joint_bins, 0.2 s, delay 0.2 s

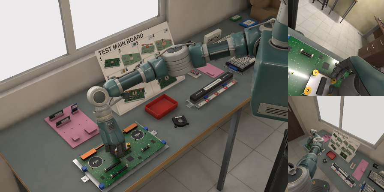R joints 71 -9 -86 34 105 -83 -101, 541 158 856, 7 -5 -100, -76 64 -9, 17, tips 15 31 124, 24 63 125, 6 63 125, -10 40 66, -21 39 60. Torso joints 732. Base. Camera 189 948 1802, 23 -75 -63, -96 -29 0

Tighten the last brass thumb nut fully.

129 120 128 112 127 120 111 46 128 128 128 128 128 128 128 128 128 128 128 128 128 128 128 128 128 128 128
